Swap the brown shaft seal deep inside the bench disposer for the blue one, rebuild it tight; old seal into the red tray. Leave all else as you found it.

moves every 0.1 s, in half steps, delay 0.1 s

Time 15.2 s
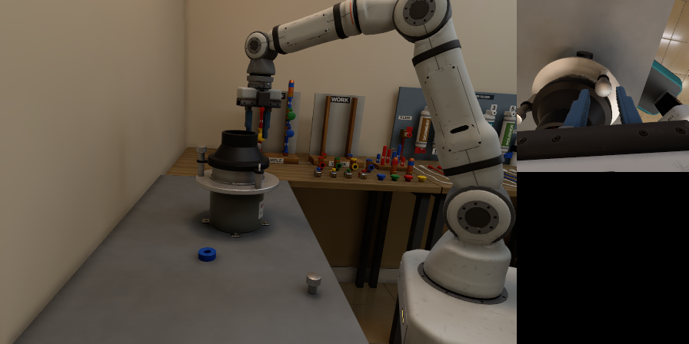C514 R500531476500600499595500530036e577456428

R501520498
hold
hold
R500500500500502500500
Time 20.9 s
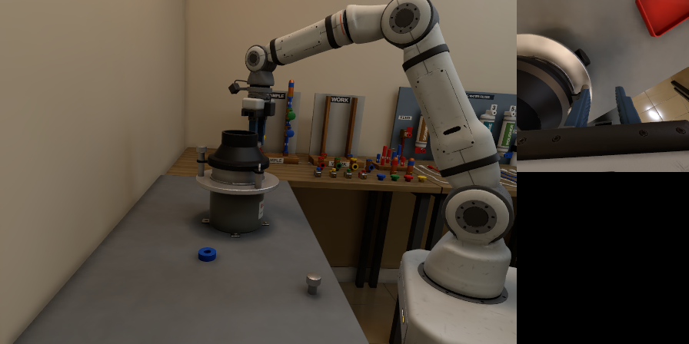C514 R499535485500600500546500589034e573458433

R519502455
R521500473
hold
hold
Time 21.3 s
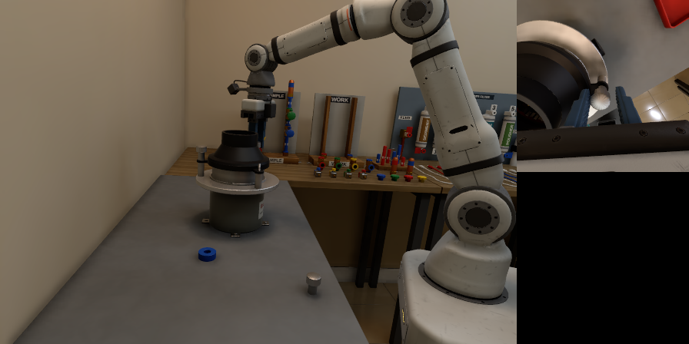C514 R500536476500600500546500589035e576456428

hold
hold
hold
hold
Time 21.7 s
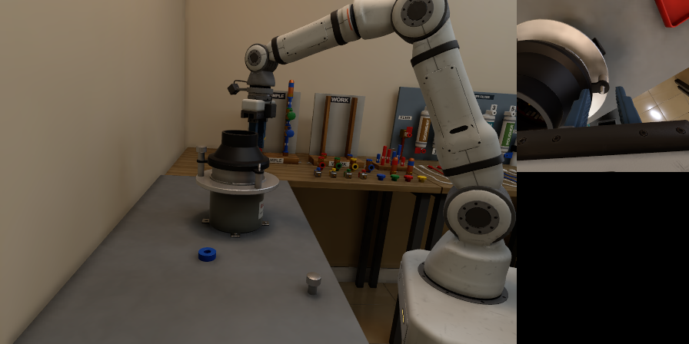C514 R500536476500600500546500589034e576456428

hold
hold
hold
hold
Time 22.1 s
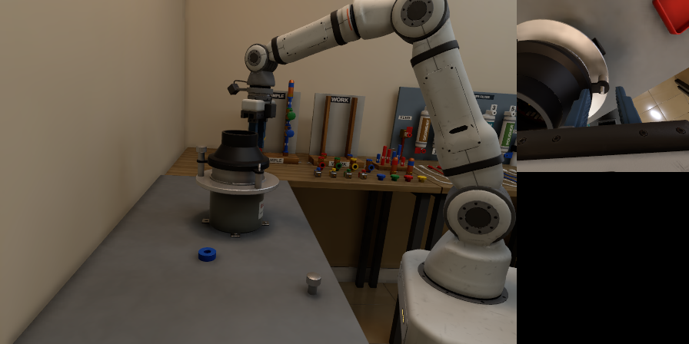C514 R500536476500600500546500589034e576456428

hold
hold
hold
hold
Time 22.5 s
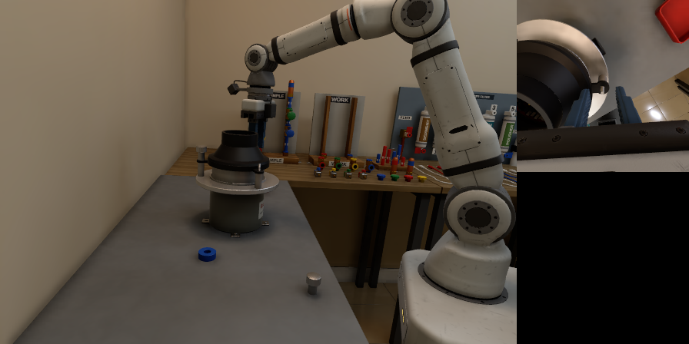C514 R500536476500600500546500589034e576456428

hold
hold
hold
R498492513500502500503
R493486532500508500500
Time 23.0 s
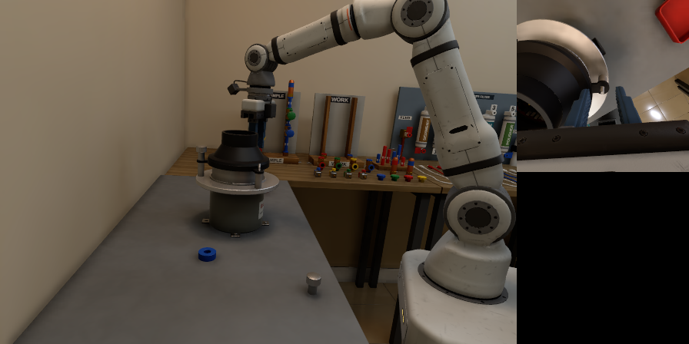C514 R500536476500600500546500589034e576456428

R483490556500524500500
R471498575502542501500
R457514592505564503500
R449528600510580507500
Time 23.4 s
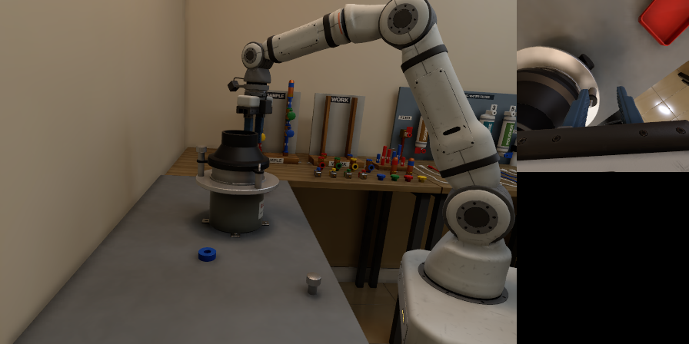C514 R497534487500600500560500580037e571460434

R445540598519588511500
R448546590528590512500
R451552583534588511500
R450558580537582506500
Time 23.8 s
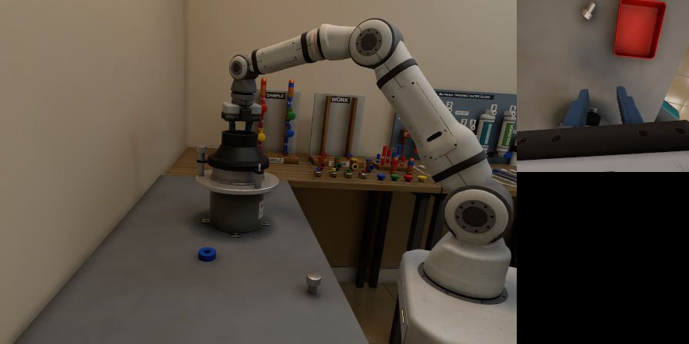C514 R486542508497599514596499529037e560470444

R449566579542576499500
R449572574541568494500
R451580566532546495500
R454582553522522496500
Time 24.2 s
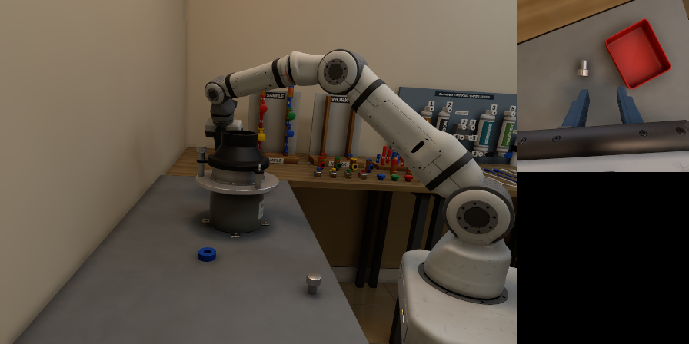C514 R474557526515590540595499469037e540494452

R465566534512506496500
R475546519
R487522508
R496508502502500501500
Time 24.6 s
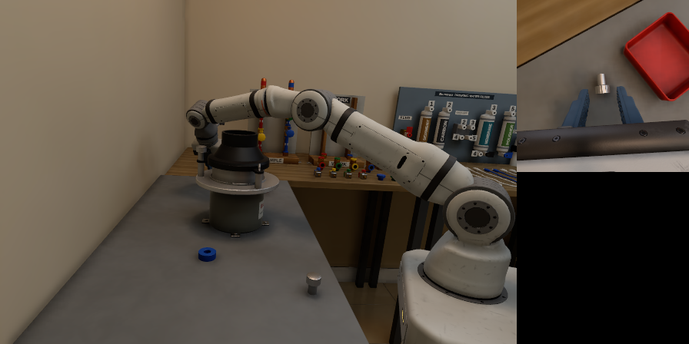C514 R467570533519587546593499463037e534509456

hold
hold
R504510505
R509524511
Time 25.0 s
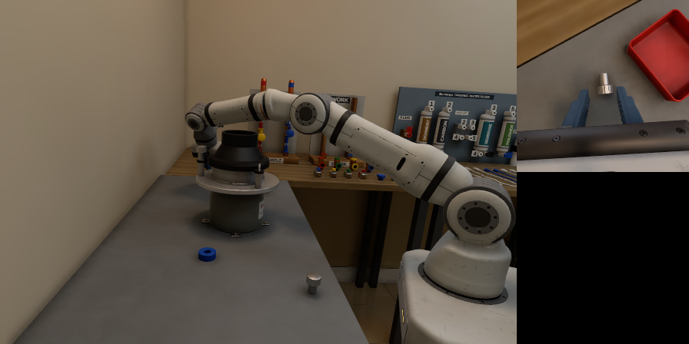C514 R467570533518587547593500463037e534508456

R513538513
R511542512
R508536510
R504526508
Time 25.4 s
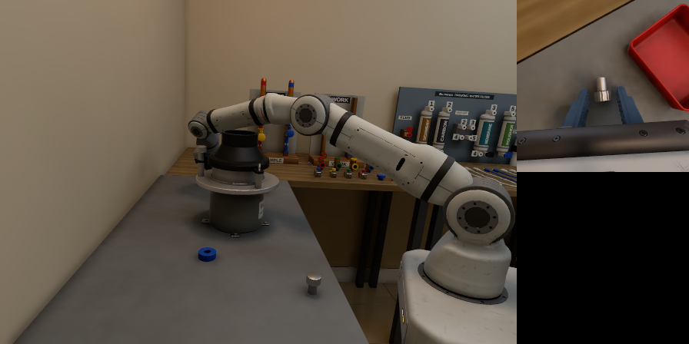C514 R469578536518587546593500463037e534510458

hold
R500502500
hold
hold
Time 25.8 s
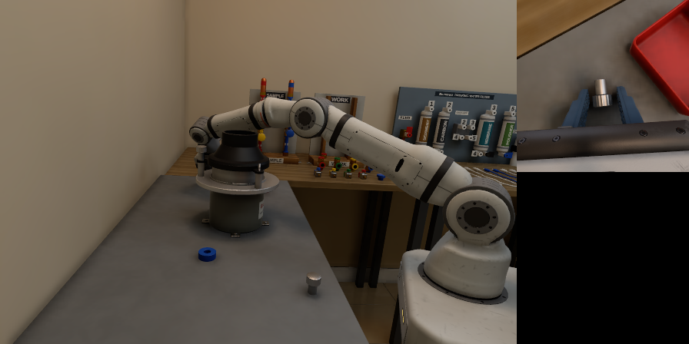C514 R469581536518587547593500463037e534511458

R500500500500500500463
hold
hold
hold
hold
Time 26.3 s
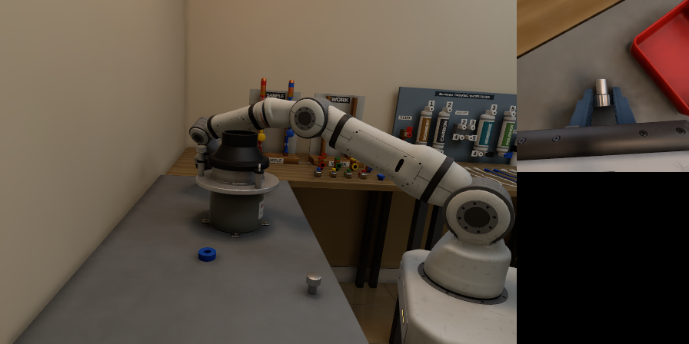C514 R469581536518587547593500463025e534511458

hold
R502496501
R503480499
R508462496497500501500
R518440484487502505500
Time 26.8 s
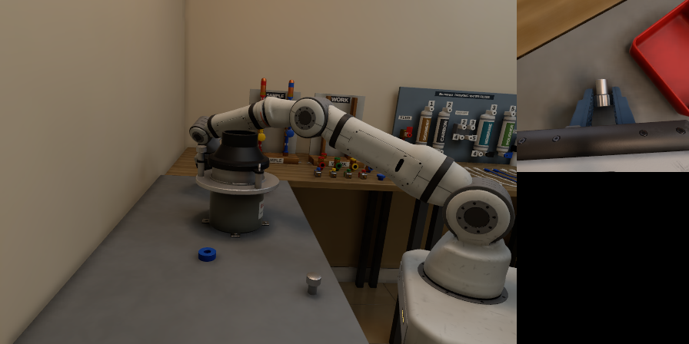C514 R470579536518587546593500463024e535509458

R532430474473504511500
R544434464460506516500
R548448458452508521500
R552464456448510523500
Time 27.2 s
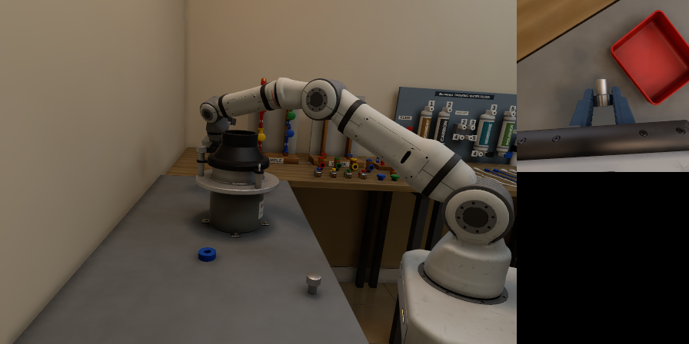C514 R477565530511596526592500460024e544495459

R550472454447510524500
R549480456446510526500
R548484458446510526500
R549488456448510527500
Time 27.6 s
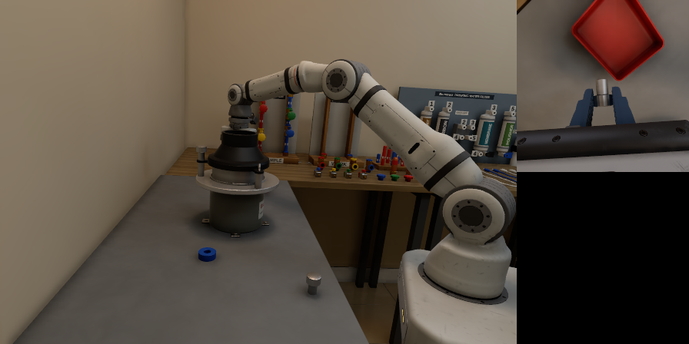C514 R486560522496600493589500455024e554487462

R548492455449510528500
R549496453448510530500
R551500453448510530500
R554504452450510531500
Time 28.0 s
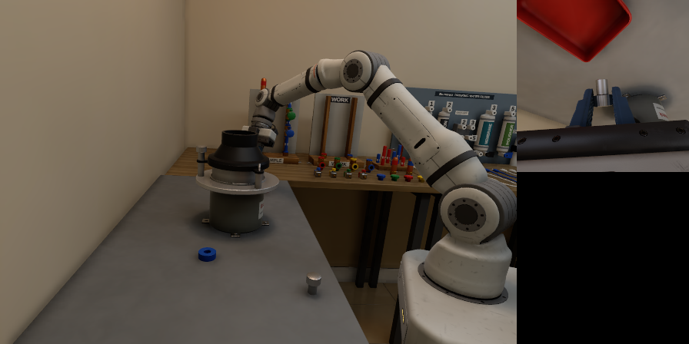C514 R496559513475587458586500448024e565482466

R558508447453512531500
R568520440455512530500
R574534434462512527500
R570548439477510516500
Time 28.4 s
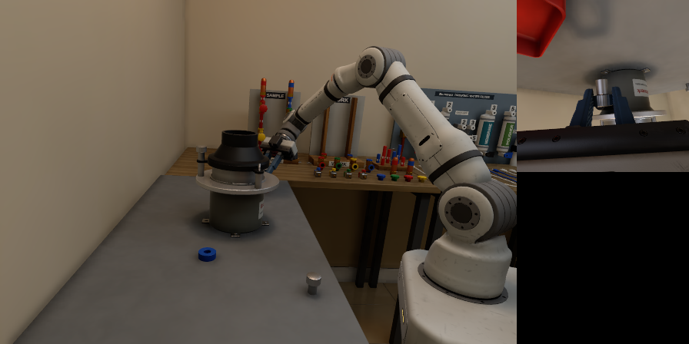C514 R509561501453560436581500441024e576478469

R559558448492506504500
R538554465
R518540484
R508522496
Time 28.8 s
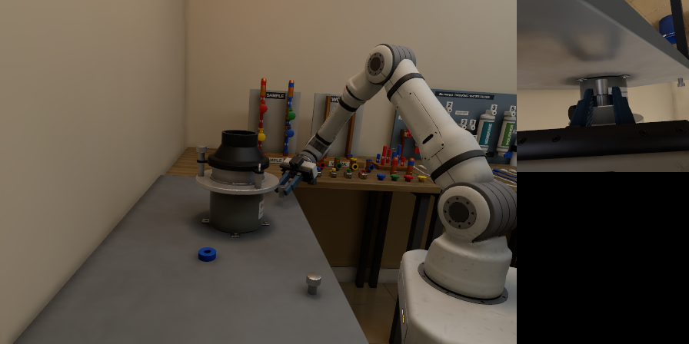C514 R521573490445550433578500437024e581478471

hold
hold
hold
hold
R500504500
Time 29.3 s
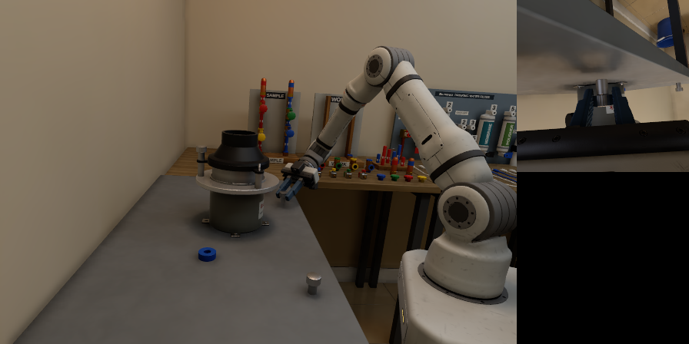C514 R522575490446550433578500437024e581478472

R500508500
R500508500
R500508500
R500506500
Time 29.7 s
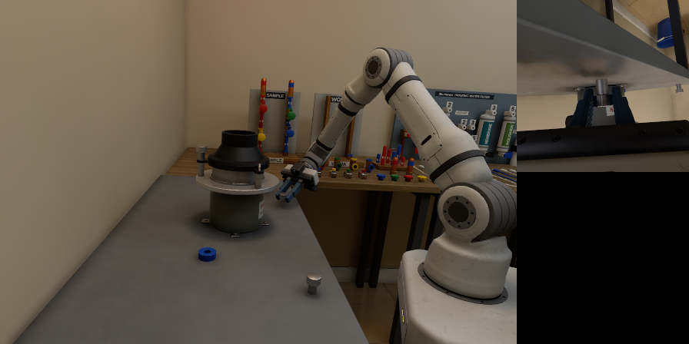C514 R522576490446550433578500437024e580479472

R500506500
R500504500
R500504500
R500504500
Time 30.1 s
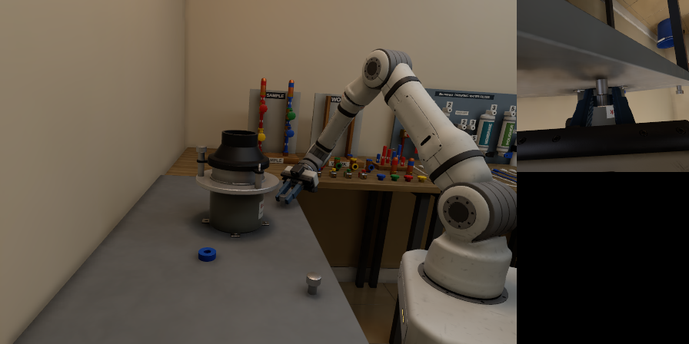C514 R522577490446550433578500437024e580479473

R500504500
R500504500
R500506500
R500500500
hold
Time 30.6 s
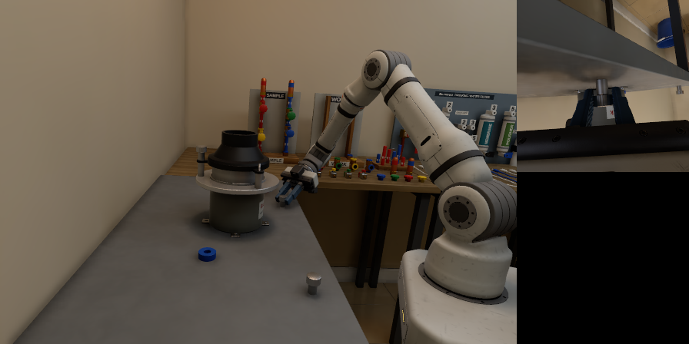C514 R522578490445550432578500437024e580480473

hold
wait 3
R500498500500500500512
hold
R500496500
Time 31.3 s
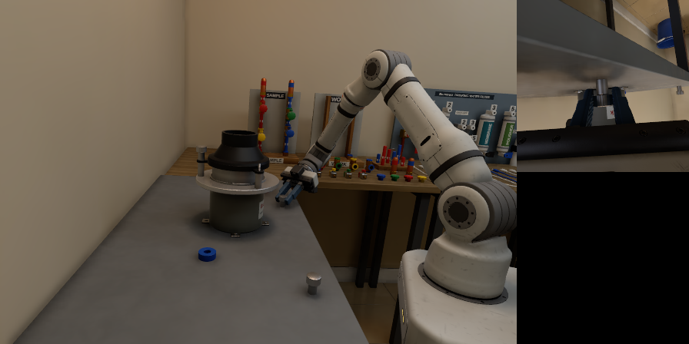C514 R522578490446550433578500437032e580480473

hold
R501498498
R500494500
R502478501
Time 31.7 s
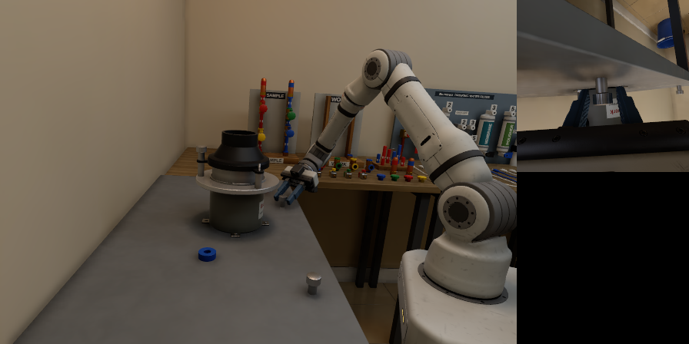C514 R522577490446550433578500437036e580479473

R504460505
R504436508504500498500
R503416509510502492500
R497396508520506485500
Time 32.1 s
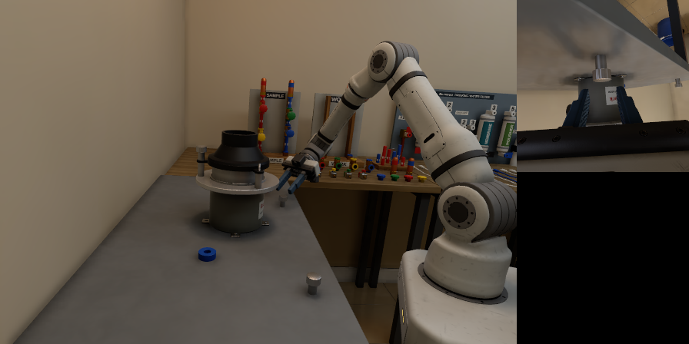C514 R522567491446552434578500437036e582475469

R493386507529512476500
R486384503534518468500
R477386499536522464500
R468390490537524460500
